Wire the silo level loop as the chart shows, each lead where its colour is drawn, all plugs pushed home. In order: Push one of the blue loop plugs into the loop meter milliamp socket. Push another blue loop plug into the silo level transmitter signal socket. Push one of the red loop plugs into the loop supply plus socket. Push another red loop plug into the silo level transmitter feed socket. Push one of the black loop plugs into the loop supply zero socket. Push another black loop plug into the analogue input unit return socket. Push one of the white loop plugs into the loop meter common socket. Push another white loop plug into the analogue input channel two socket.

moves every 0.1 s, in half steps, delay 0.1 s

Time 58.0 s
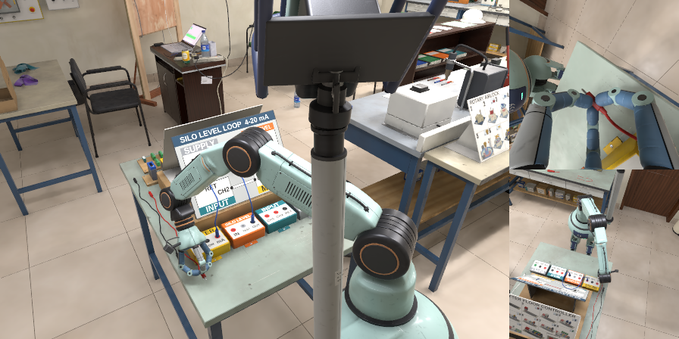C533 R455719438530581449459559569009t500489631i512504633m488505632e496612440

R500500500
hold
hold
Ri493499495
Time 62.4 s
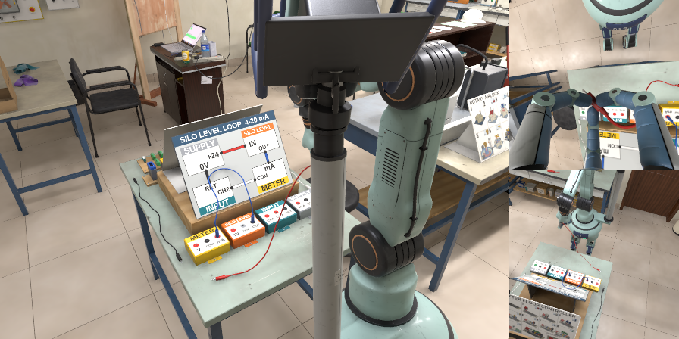C533 R549645467525597495404525509010t500488632i511505632m488506632e569553396

R491574586505496534500i492499495
R491572586505496534500m508498496
R491572586505496534500
R491574586503496535500
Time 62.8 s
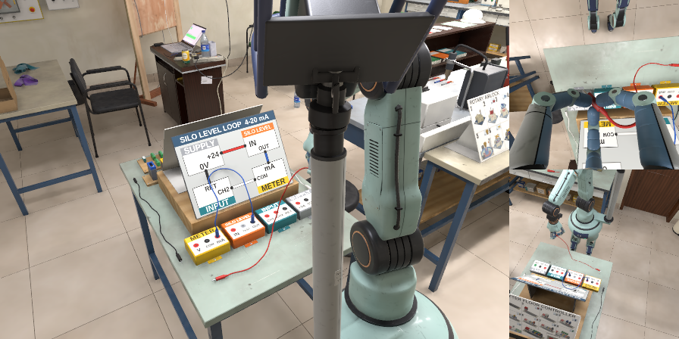C533 R547661485501600497400501506010t500488632i511505632m488506632e563554411

R491574586502496533500
R491572583504498532500m508497495
R489574579504498532500
R487574576504498532500
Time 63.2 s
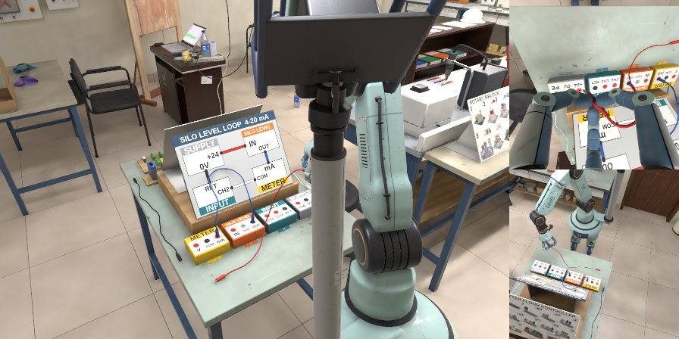C533 R544676503477597497403477503010t500488632i511505632m488506632e562561433

R485574571504498532500
R482574563503498530500
R480574555504498528500
R479574548504498528500
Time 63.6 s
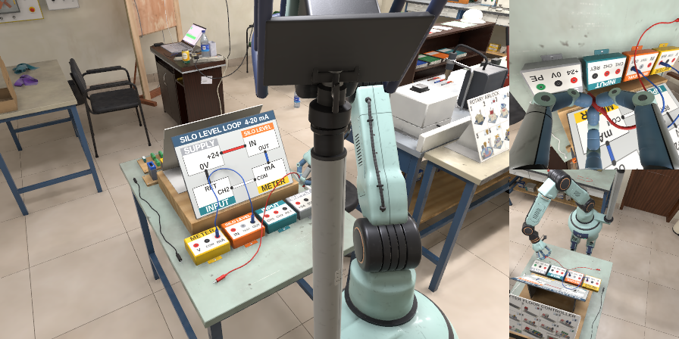C533 R540692517456590497410456501010t500488632i511505632m487506632e565574453

R481572536503500521500
R487566526503500514500
R493550513502500508500
R499534503
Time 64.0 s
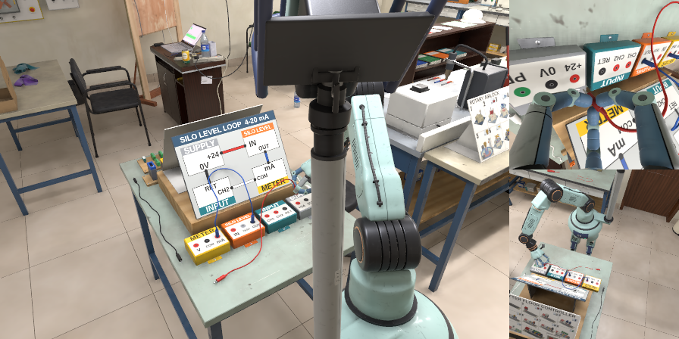C533 R536706524445583497417445499010t500488632i511505632m487506632e567588467

R502518499
hold
R500502500
hold
hold
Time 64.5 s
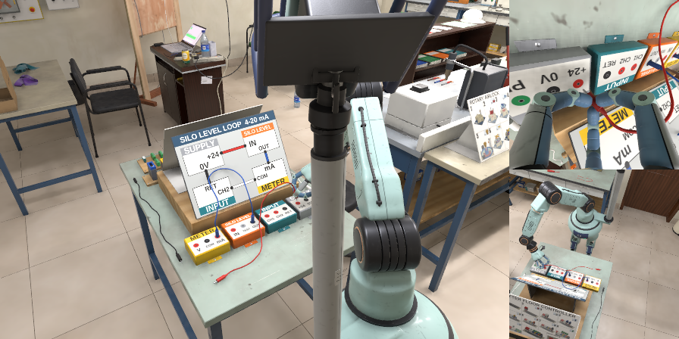C533 R536709524444583498417444499010t500488632i511505632m487506632e567591470

hold
R503504498
R506508499
R506510499i492499496
R506510499
